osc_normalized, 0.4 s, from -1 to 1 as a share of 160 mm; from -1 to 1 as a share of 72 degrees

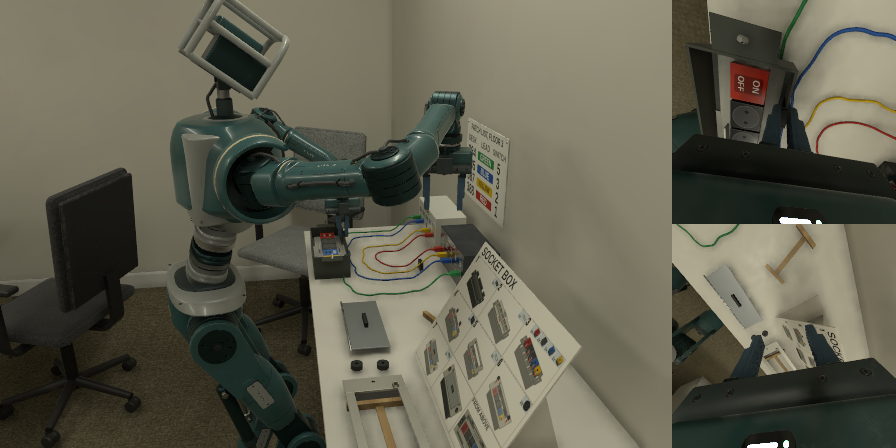R 431 -292 336, 0 0 -100, 87 -50 0, 58. L 422 302 67, 0 -2 -100, 96 -27 0, 10. Base. Camera -199 -1340 728, 32 88 -34, 94 -35 -3

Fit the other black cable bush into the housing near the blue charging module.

[0.000, 0.000, 0.000, 0.000, 0.000, 0.000, -0.06, 0.000, 0.000, 0.000, 0.000, 0.000, 0.000, 0.59, 0.000, 0.000, 0.000]
